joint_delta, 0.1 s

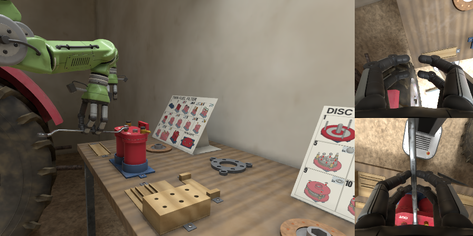R joints -33 -35 76 60 125 147 51, 325 -19 969, -20 -5 -98, -25 97 0, 6, tips 18 -11 146, 18 11 146, -18 11 146, -18 -11 145. L joints 30 17 45 45 52 -138 98, 528 458 1032, 0 0 -100, -24 -97 0, 15, tips 19 15 131, 18 -16 131, -18 -15 131, -18 16 131. Torso joints 848. Base. Camera 195 -734 1109, 54 83 -14, 84 -54 2

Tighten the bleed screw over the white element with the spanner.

R507504509481493502470494t500528483i500461472m500462474r500538474 L500502498499499502499501t500500500i500500500m500501500r500500500 B500500500
